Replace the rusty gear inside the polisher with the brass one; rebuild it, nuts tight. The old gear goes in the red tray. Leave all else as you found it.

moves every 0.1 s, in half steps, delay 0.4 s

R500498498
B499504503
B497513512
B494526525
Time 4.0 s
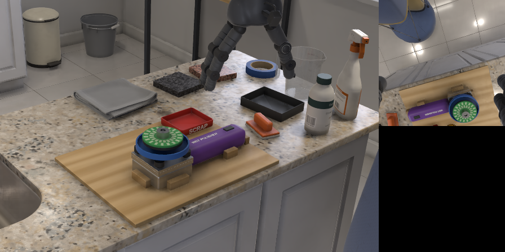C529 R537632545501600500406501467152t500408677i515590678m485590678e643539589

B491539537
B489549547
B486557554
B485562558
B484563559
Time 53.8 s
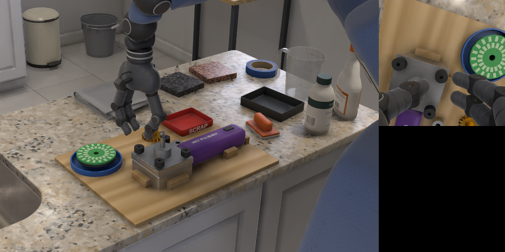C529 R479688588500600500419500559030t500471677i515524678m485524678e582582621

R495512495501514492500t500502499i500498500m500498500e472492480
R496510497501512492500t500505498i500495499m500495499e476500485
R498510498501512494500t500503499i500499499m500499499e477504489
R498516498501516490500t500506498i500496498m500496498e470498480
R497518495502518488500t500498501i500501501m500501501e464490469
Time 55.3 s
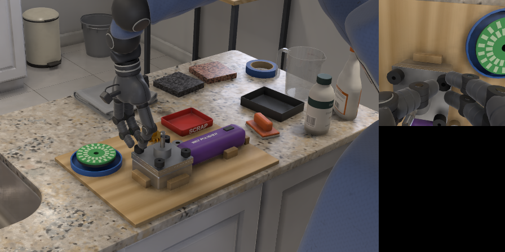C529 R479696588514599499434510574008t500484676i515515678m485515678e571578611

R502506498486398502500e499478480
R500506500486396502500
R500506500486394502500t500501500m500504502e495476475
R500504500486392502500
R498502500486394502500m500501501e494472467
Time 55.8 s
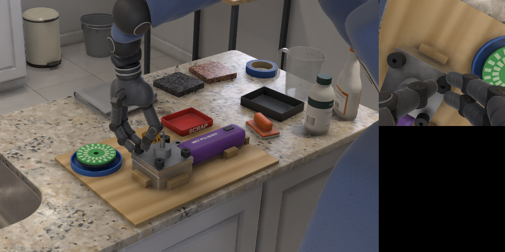C529 R479698588514599499407513535009t500483677i515515678m485513677e571577610

R498502500486394502500t500502500
R496504499486392502500m500499500e493472463
R496502499486392502500m500498499
R494502497486392502500t500502500e491474462
R495502495485394504500m500498499
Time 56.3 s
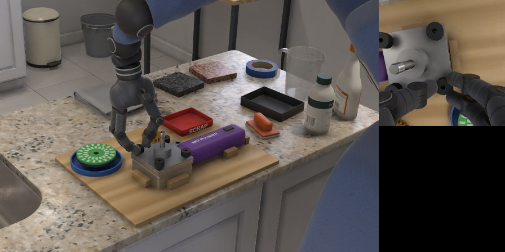C529 R479698588514599499417511445012t500482677i515516678m485517679e571569602

R497502495485392504500t500503500i500499499e492474458
R497502495485390504500
R497500494486388502500t500504499i500497499e487474450
R497500494486388502500
R497500494486386502500i500496499e485478447
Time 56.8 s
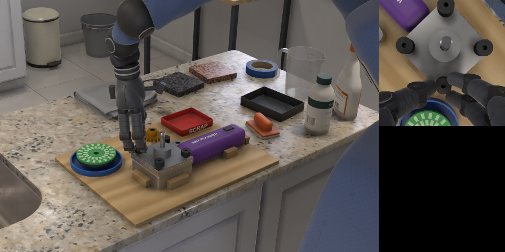C529 R479698589514599499488500401012t500482677i515517679m485517679e570561592

R497500494484388502500t500504499m500498499
R499500494484390502500t500504499i500495499e485482447
R499500494485394504500i500494499
R499500494485396504500i500493498e492492473
R501500494486398502500i500492498m500497499e495500495
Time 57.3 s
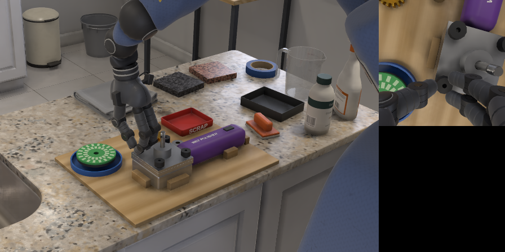C529 R478698589514599499576489436012t500482677i515518679m485516678e567554578

R501500496486398502500t500503498e495504503
R501500496486398502500i500491497e497502504
R501500496488400502500i500491497m500496498e497504504
R501500496488402502500i500491497e499504506
R499500496486402502500i500491498e499504506
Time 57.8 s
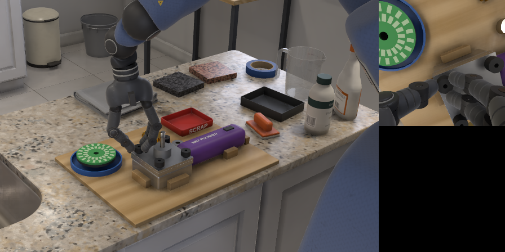C529 R478698588514599499595487527012t500483677i515519679m485517678e565550568

R499498496486402502500i500491498m500496499e497504506
R499498496486402502500t500503499i500495499m500498500e497504506
R499498496486402502500t500505498i500497499m500497499e497504506
R501500496488402502500t500508497i500495498m500494498e497504506
R501500496488402502500e499504506
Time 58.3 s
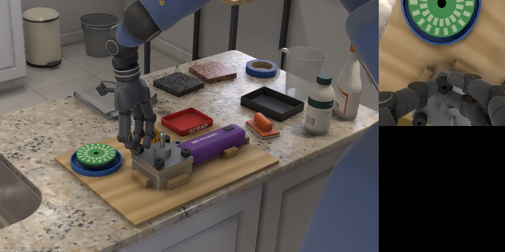C529 R479698587514599499530497595011t500482677i515517678m485516678e565550568

R499496496488414502500i500496498m500495498e499504506
R496484497492448501500
R495474495498494500500t500509497
R493478495506550499500t500507498
R497492495512590500500t500495502i500503502m500501501
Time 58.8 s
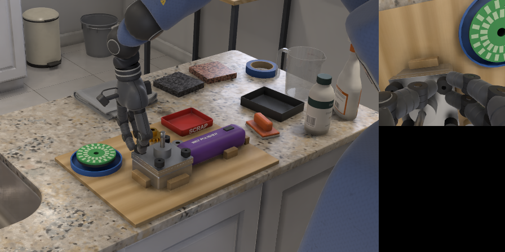C529 R479698588514599499454507588011t500482677i515516678m485516678e566549568

R498498498514608498500i500503502
R498498498514612498500
R498498498516612498500
R498498498517610496500
R496498497515610496500
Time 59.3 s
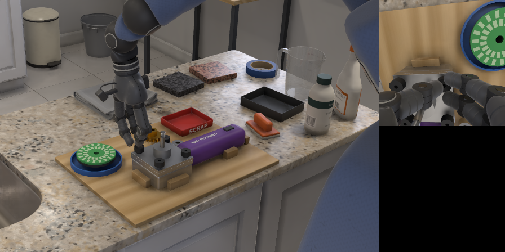C529 R478695587514599499456507589000t500489674i515513676m485512676e568550572

R496500497514610498500
R498500500516610498500
R500498500516610498500e497534540
R500498498514610498500
R500498500514608498500
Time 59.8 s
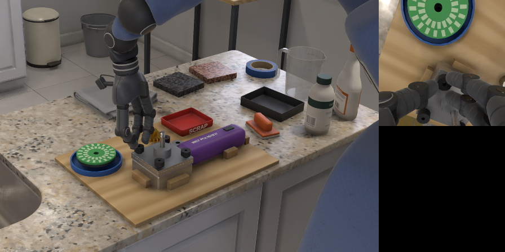C529 R478695588514599499543495590009t500484676i515515678m485515678e570557586

R500500500515606496500e493536535
R500498500515606496500
R500498498514604498500
R502498498514604498500e497536534
R502498500514604498500
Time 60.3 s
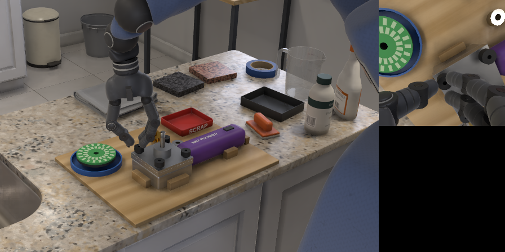C529 R477695588513599499599487502009t500483676i515515678m485515678e571566599

R502498498514604498500e495532525
R502498498514602498500
R503498496512600498500
R503498496512600498500e495532524
R502498498512600498500
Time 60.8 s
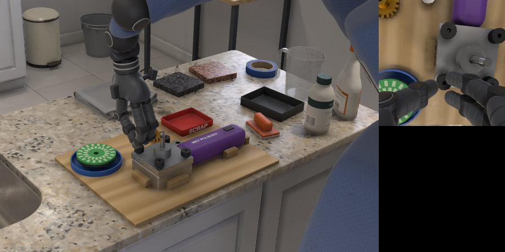C529 R478695589513599499558491419009t500483676i515515678m485515678e571574608

R503496496515600496500
R503498496515600496500e492530517
R501500494512596498500
R501498494512592500500e499506504
R503498494512592498500e499492494
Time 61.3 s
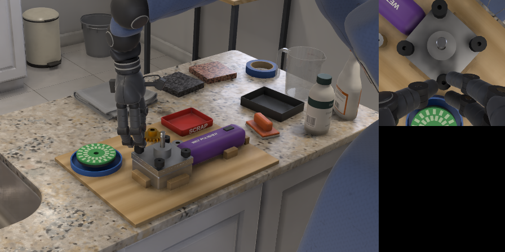C529 R478695589513599499480501402009t500483676i515515678m485515678e572582614

R501496494514596498500
R499498494512598498500e495516507
R499500496512596498500e499498496
R501498496512592498500e499496496
R501496494512592498500
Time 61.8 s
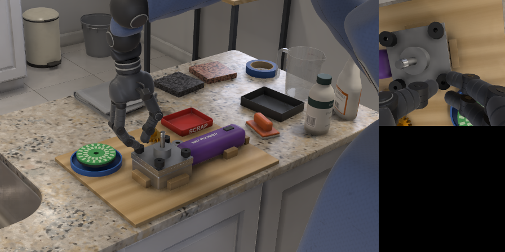C529 R479695588514599499409512461009t500483676i515515678m485515678e571585616

R499498494514596500500e494526515
R499500496512582500500
R499498496506544499500
hold
hold
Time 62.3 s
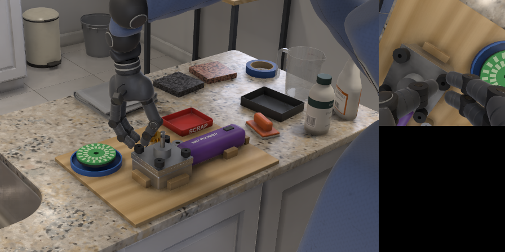C529 R479695588514599498411513544009t500483676i515515678m485515678e571586617

hold
R502510498e501492494
R505522497500494500500e502482488
R503516496496460501500e500476484
R500504498490422503500e502476484
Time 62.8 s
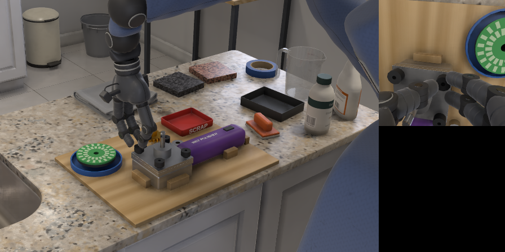C529 R478695587514599499434510574009t500483676i515515678m485515678e570589618

R500504500486402502500
R500504500486398502500t500499501e500478482
R500504500488398502500
R500502498488396502500m500501501
R500504500486398502500e499478480
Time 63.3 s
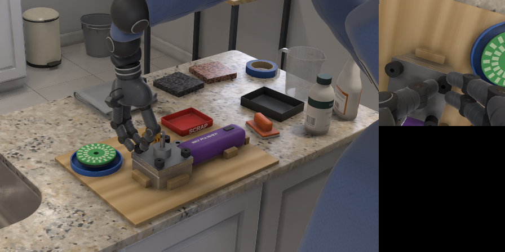C529 R479697588514599499416512553009t500484676i515516678m485515678e571584615

R500504500486404502500
R498502500488410502500e497490490
R498502500488408502500
R496504499488400502500
R496504497488394502500e494476471
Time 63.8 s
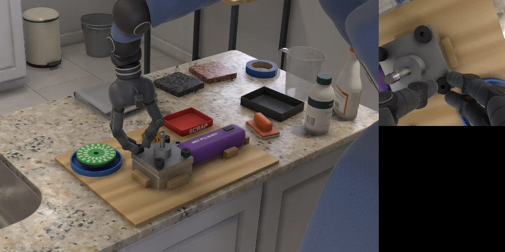C529 R479698588514599499407513465010t500483677i515516678m485516678e571576609

R497502495486392502500t500501500i500498499
R497502495486394502500e494472467
R497502495486394502500i500497499m500499499
R497500495486392502500t500502500i500497499e493472463
R497500495485390504500t500503500
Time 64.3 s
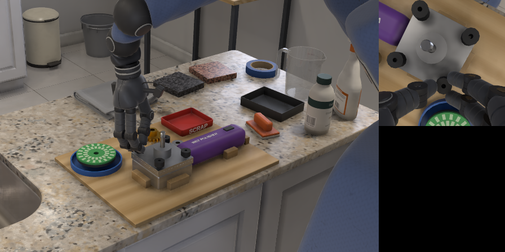C529 R479698589514599499466504406012t500482677i515517679m485516679e571571604

R495500493485390504500t500503499e492472456
R497500494484388502500i500496499
R497498494486388502500i500495498m500498499
R497500494486388502500t500503499e490476454
R499500494485388504500i500494498m500497499
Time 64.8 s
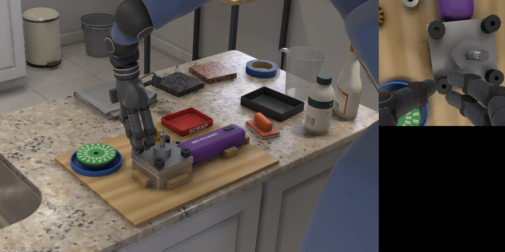C529 R478698589514599499557491419013t500481677i515517678m485517678e570563594

R499498494486390502500t500503499i500493498e489476450
R499498494484390502500
R499498494486392502500i500492498e487482450
R501500494486396502500t500504498m500496499
R501498494486402502500e492492473
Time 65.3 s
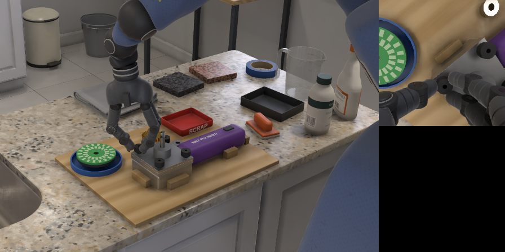C529 R478698588514599499599486506012t500482677i515518678m485517678e568555581

R499500496486404502500i500492498e497500495
R501500496486404502500t500504499e499504506
R501498496486402502500i500492498e499504508
R499498496486402502500m500496499e499504508
R499500496488404502500e499504508
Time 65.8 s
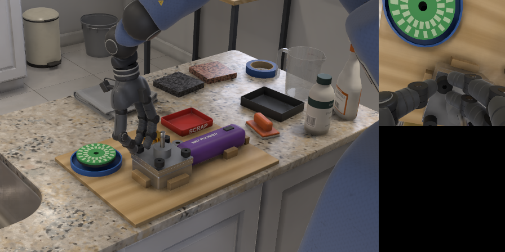C529 R478698587514599499552493585012t500483677i515517678m485517678e565550568

R501500496488404502500e499504508
R499498496488406502500t500506498e499504508
R497488495490434501500
R495476495i500494499
R495478495504530501500t500506497
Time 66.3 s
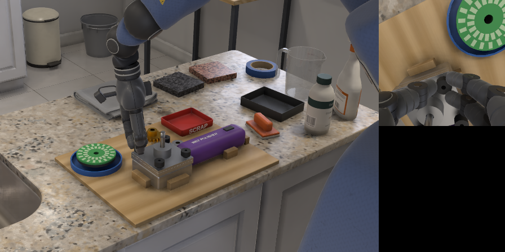C529 R479698588514599499468505595011t500482677i515515678m485516678e566549568

R499488496510578499500t500500499i500501501m500499500
R500498498514606498500t500497501i500505501m500501500
R496498497514612498500t500496502i500506501m500502501
R496498497514610498500
R496498497514610498500m500502500
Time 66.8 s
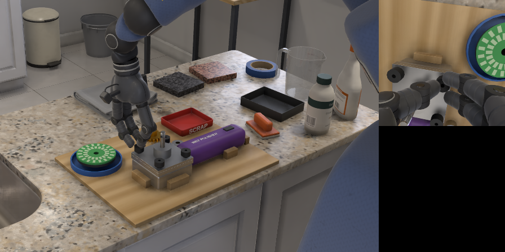C529 R478695587514599499435510575002t500487675i515510677m485513678e567548568

R499498496516610498500t500499500m500501500
R498498498516610498500
R498498498514610498500
R498500500514612498500
R498500500515610496500e493536537
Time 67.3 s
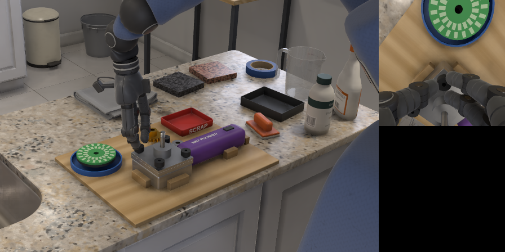C529 R478695588514599498526498596008t500484677i515515678m485515678e570555583

R500498500515608496500
R500498498514606498500
R500498500514606498500
R502498500514604498500e494534531
R502498500515606496500
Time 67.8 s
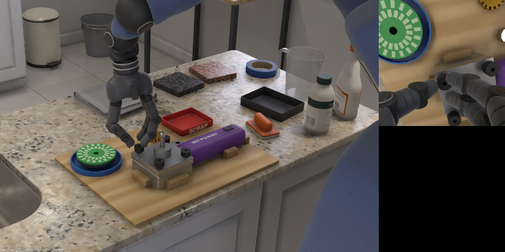C529 R477695588513599498595488529009t500483676i515515678m485515678e571563595

R502498498515606496500
R500498498514604498500e494534527
R502498498514602498500
R502498498514600498500
R503498496514600498500e495532524
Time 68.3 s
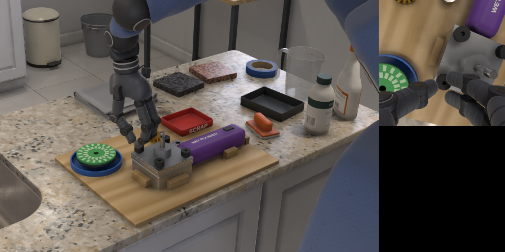C529 R477695589513599499583488446009t500483676i515515678m485515678e571572605

R503498496512600498500
R503498496512594498500e495528520
R503498496512588498500e495512507
R501498494512588498500e495508503
R501498494512594498500
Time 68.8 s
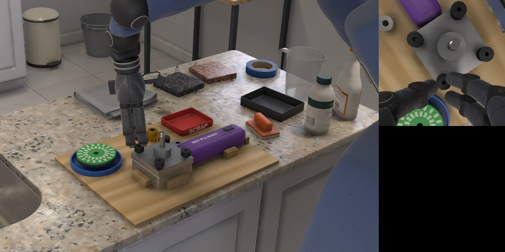C529 R478695589513599499506498400009t500483676i515515678m485515678e571580612

R501498496512598498500
R502498498512596498500e497508506
R501498494512592498500e499492494
R501496492514592498500
R499498492514596500500e496520512
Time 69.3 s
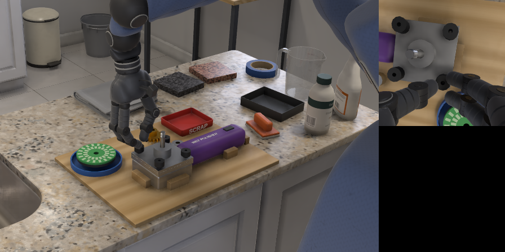C529 R478694588514599499430509430009t500483676i515515678m485515678e571584615

R499498496512598500500e499512508
R500498498512596498500e499496496
R499498496512592498500e494502497
R499498494510568499500
R501498496504532501500
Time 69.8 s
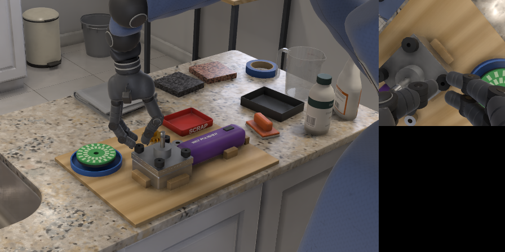C529 R478694588514599499401514508009t500483676i515515678m485515678e571586617

hold
hold
R499500496
R501512494e493492489
R503522496500494498500e494482483
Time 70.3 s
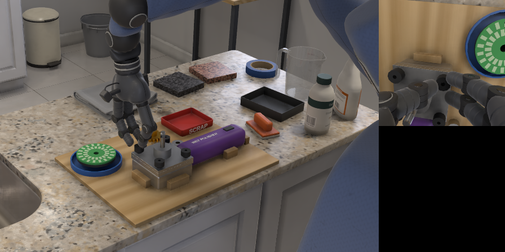C529 R478694588513599499434510574009t500483676i515515678m485515678e571587617

R503516496496460499500e496478481
R502506498490422501500e500476482
R502504498488402502500
R500504500486398502500e500478482
R500504500486400502500m500501501
